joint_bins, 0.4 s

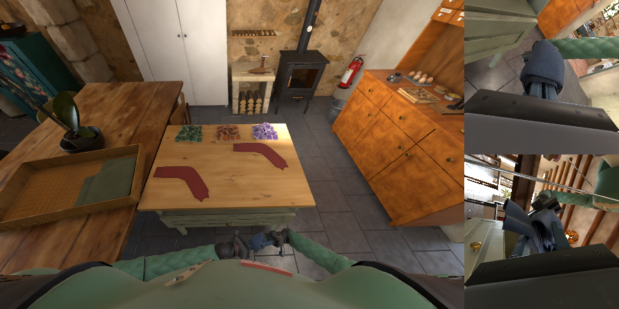R joints 3 31 -54 60 147 -96 94, 325 -161 594, -26 90 36, -46 -44 77, 40. L joints 7 30 -79 94 -146 -2 -165, 320 -134 611, 26 -89 -37, -73 -43 54, 3. Torso joints 853. Base. Head 0 50. Camera 133 -2 1608, 64 0 -77, 0 -100 0

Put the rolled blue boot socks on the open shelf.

127 128 128 129 129 129 129 59 128 128 128 128 128 128 128 0 128 128 128 128 128 128
